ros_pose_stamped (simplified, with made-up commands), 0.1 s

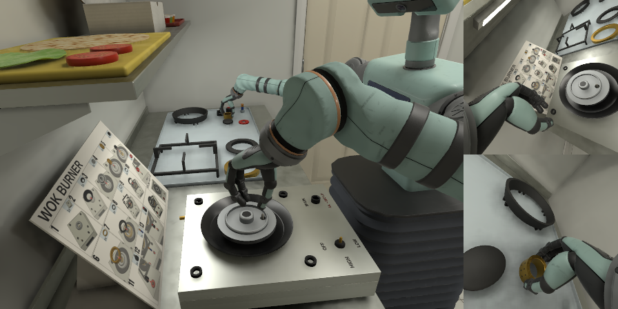R 472 -744 26, 0 0 -100, 77 -64 0, 40, tips 13 11 105, 20 64 106, 5 64 105. L 502 312 257, -1 1 -100, -82 58 1, 17, tips 12 -24 104, 19 -54 106, 6 -54 105. Base. Camera 556 680 537, -6 -88 -47, -100 9 -4
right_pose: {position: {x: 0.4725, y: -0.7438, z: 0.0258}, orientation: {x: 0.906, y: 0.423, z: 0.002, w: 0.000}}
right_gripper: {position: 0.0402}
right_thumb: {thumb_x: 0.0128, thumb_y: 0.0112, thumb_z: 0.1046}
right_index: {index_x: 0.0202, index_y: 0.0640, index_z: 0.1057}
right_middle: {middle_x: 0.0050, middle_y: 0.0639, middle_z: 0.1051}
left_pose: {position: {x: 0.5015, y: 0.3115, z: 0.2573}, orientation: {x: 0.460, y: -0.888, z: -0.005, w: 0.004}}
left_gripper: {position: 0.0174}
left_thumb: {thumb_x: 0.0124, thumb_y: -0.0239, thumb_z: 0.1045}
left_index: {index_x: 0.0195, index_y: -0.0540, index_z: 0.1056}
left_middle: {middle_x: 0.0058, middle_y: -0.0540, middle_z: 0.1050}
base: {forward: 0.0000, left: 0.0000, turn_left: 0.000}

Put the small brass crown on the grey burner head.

right_pose: {position: {x: 0.4721, y: -0.7436, z: 0.0296}, orientation: {x: 0.906, y: 0.423, z: 0.002, w: 0.000}}
right_gripper: {position: 0.0252}
right_thumb: {thumb_x: 0.0138, thumb_y: 0.0222, thumb_z: 0.1036}
right_index: {index_x: 0.0192, index_y: 0.0580, index_z: 0.1047}
right_middle: {middle_x: 0.0050, middle_y: 0.0580, middle_z: 0.1037}
left_pose: {position: {x: 0.5015, y: 0.3116, z: 0.2572}, orientation: {x: 0.460, y: -0.888, z: -0.005, w: 0.004}}
left_gripper: {position: 0.0172}
left_thumb: {thumb_x: 0.0124, thumb_y: -0.0246, thumb_z: 0.1040}
left_index: {index_x: 0.0195, index_y: -0.0542, index_z: 0.1057}
left_middle: {middle_x: 0.0061, middle_y: -0.0537, middle_z: 0.1046}
base: {forward: 0.0001, left: -0.0001, turn_left: 0.000}
